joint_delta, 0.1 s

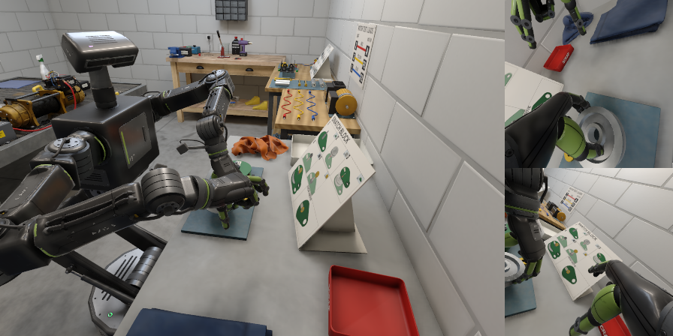R joints 82 75 -66 101 116 -47 -27, 521 -279 183, 32 32 -89, 62 65 45, 96, tips 15 -12 123, 24 105 124, 6 106 125, -10 40 66, -22 39 60. L joints 112 4 -104 95 88 -58 54, 427 -122 77, -12 10 -99, -75 64 16, 62, tips 15 -6 125, 24 -83 125, 6 -82 125, -10 -42 56, -22 -42 51. Torso joints 276. Base. Camera 608 -769 575, -12 86 -50, 99 15 2

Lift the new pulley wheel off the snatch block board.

R500500500501499500501500t500500500i500500500m500500500r500500500l500500500 L516524518511523481482485t505444483i497530494m500527492r500500500l500500500 B500500500
